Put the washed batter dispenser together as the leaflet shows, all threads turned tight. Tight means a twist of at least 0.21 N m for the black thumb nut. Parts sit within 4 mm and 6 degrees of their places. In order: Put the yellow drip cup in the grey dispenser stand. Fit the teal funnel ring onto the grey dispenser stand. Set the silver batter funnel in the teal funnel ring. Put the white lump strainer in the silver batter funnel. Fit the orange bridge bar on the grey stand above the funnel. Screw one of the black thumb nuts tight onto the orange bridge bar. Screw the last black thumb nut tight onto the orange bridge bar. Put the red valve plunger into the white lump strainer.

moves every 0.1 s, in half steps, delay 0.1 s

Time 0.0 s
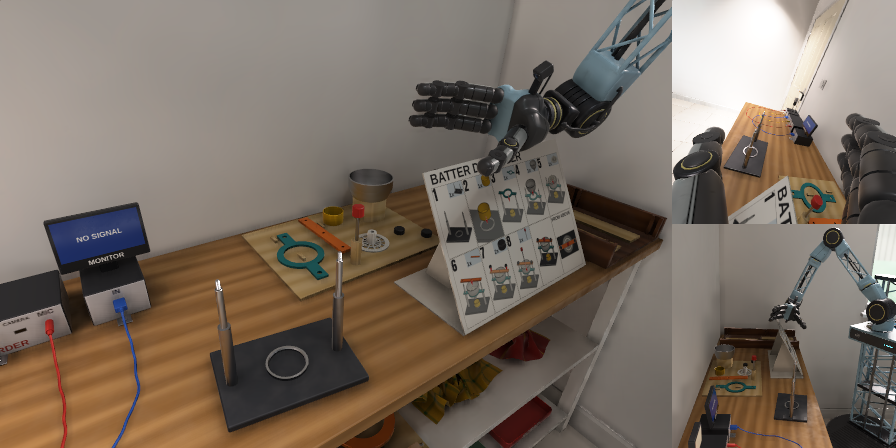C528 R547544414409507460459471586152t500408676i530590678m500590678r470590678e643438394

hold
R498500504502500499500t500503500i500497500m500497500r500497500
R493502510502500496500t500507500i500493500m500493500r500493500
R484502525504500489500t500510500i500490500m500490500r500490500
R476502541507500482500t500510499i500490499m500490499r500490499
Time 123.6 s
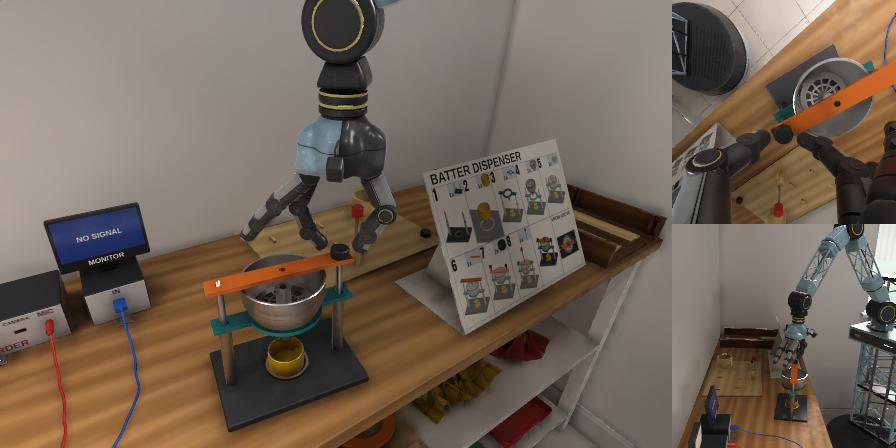C528 R500573377500600500400500496034t500470675i530624657m500528678r470621660e583423359

R499500498500404500500r500502498
R502500499499402498500
R502500499499400498500
R500500500498400501500e523518548
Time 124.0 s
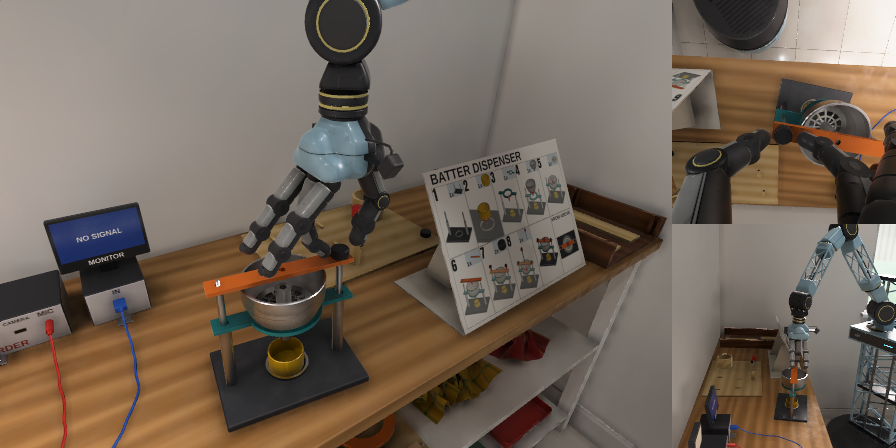C528 R501573376501600501428501430034t500470675i530624657m500528678r470624657e587426366

R502500499498402501500
R503500500500404500500
R500500500500404500500
R500500500499404498500e521528552
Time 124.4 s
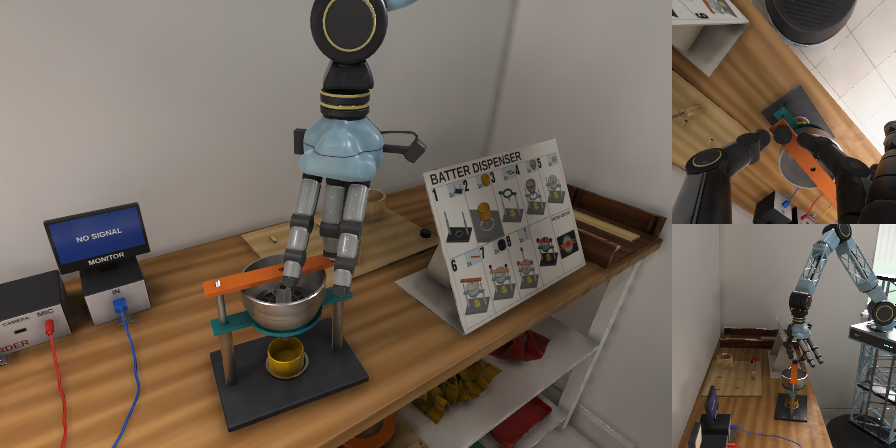C528 R501573376500600501493501400034t500470675i530624657m500528678r470625657e591430376

R501500502499404498500
R501500502500404500500
R500502500500404500500
R502506499500408500500
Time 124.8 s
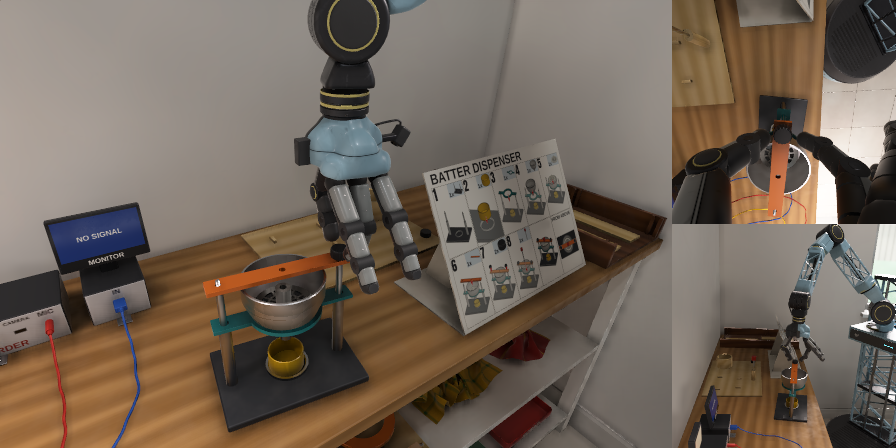C528 R501573376501600501561500421034t500470675i530624657m500528678r470625657e595436386

R501508502498418501500
R501506502500438500500e512532539
R500504500500468500500
hold
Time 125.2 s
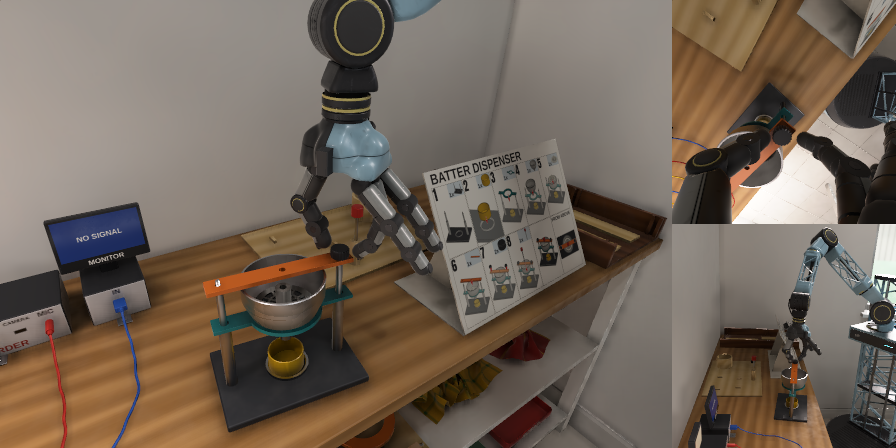C528 R501574376500600500592500461034t500470675i530624657m500528678r470625657e598442393

hold
hold
R500502500500500500500t500502501m500498501
Rt500505501m500495501
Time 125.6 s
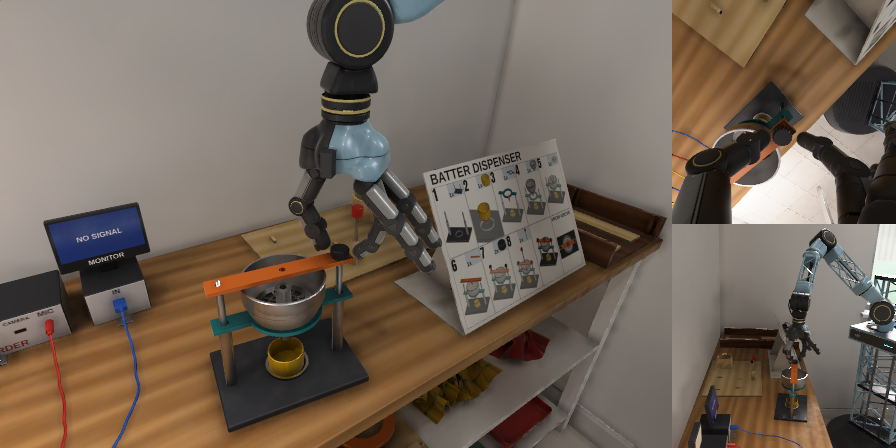C528 R501574376500600500593500465034t500470675i530624657m500528678r470625657e598442394

Rt500508500m500492500
R500500500500506500500t500505500m500494500
R500500500500532500500t500500499m500494500
R502500499500560500500t500504498i500499501m500495498r500499501
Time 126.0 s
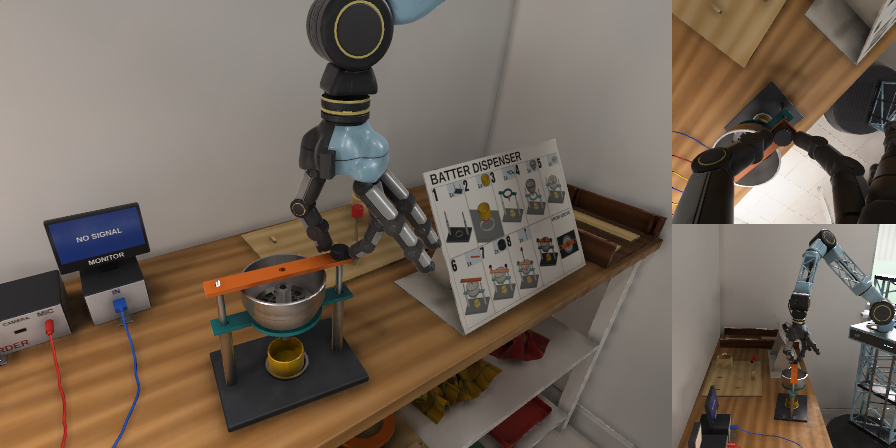C528 R501575377500600500592500461025t500474676i530624657m500522679r470625657e597441393

R500502497500582500500t500509497i500496504m500487495r500494505
R499500498500592500500t500515495i500493506m500482492r500493506
R499500498500596500500i500492506m500482492r500492506
R499500498500598500500t500514495i500492506m500481492r500492506
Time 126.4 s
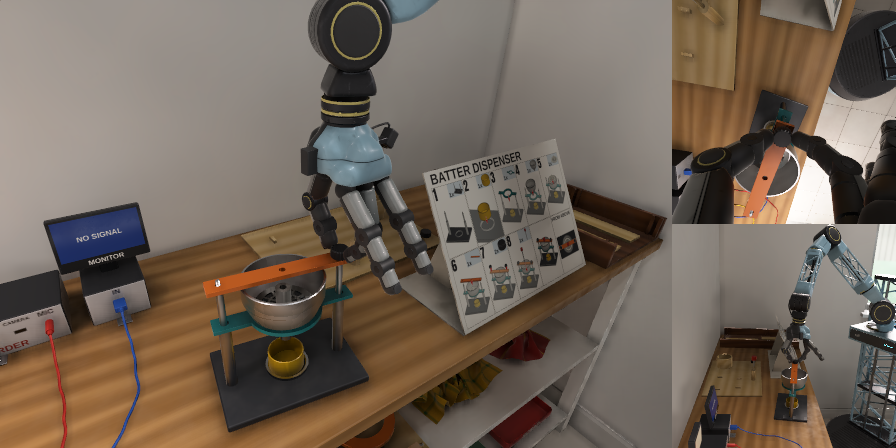C528 R501575376500600500552500415021t500475675i530619661m500519678r470619662e593434383

R499500498500598500500i500492506r500492506
R500500500500596500500i500492505r500492505e481478459
R500500500500596500500t500514496i500492505r500492505
R500500500500596500500i500492505r500492505
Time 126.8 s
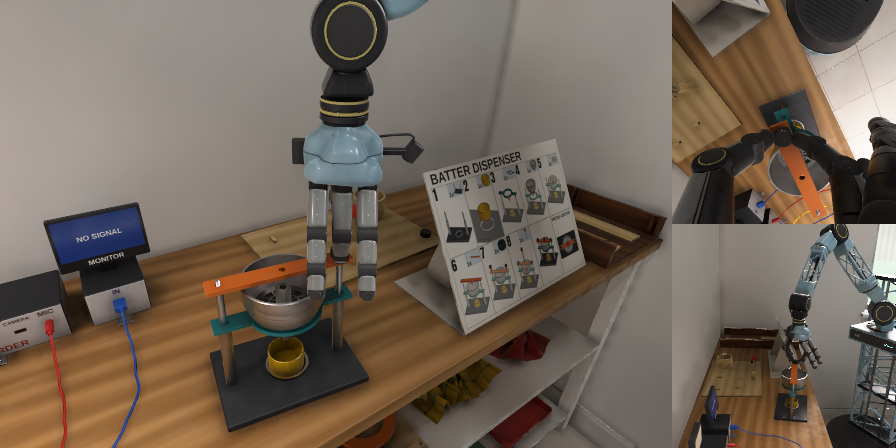C528 R501575376500600500482500402021t500475675i530609668m500519677r470609669e589429373

R500500500500596500500i500492505r500492505
R500500500500596500500i500492505r500492504
R500500500500598500500i500493504
R500502500502598499500r500496502e482490466
